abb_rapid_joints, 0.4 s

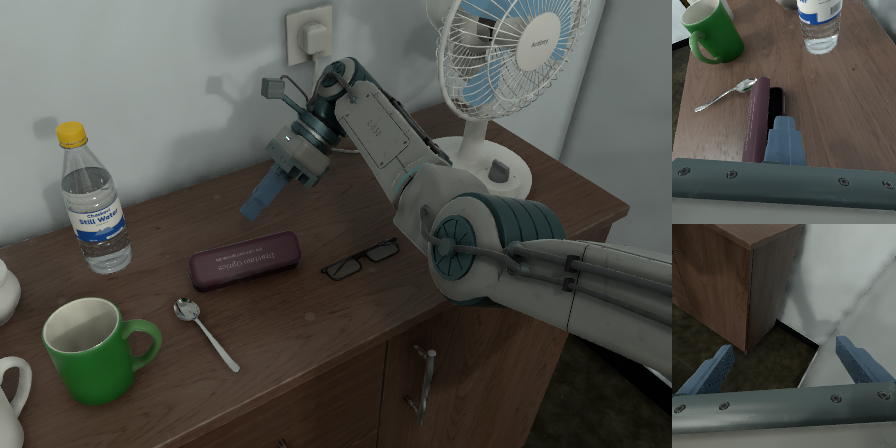R joints 37 13 72 67 -86 96, 744 -192 100, 32 80 -50, 93 -19 30, 110. L joints 53 38 31 -28 -102 -103, 531 796 75, -56 53 -64, 81 50 -31, 0. Torso joints 707. Camera -75 548 592, 75 16 -64, 22 -98 1
T_ROB_R: MoveAbsJ [37.5,12.9,72.2,66.8,-85.5,95.6], vmax, fine, tool0;
T_ROB_R: g_MoveTo 110.0;
T_ROB_L: MoveAbsJ [53.3,37.6,30.7,-28.1,-101.7,-103.5], vmax, fine, tool0;
T_ROB_L: g_MoveTo 0.0;
Set_torso [706.7];

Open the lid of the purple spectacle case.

T_ROB_R: MoveAbsJ [37.5,12.9,72.3,66.8,-85.5,95.6], vmax, fine, tool0;
T_ROB_L: MoveAbsJ [51.3,37.0,27.9,-26.4,-100.1,-99.1], vmax, fine, tool0;
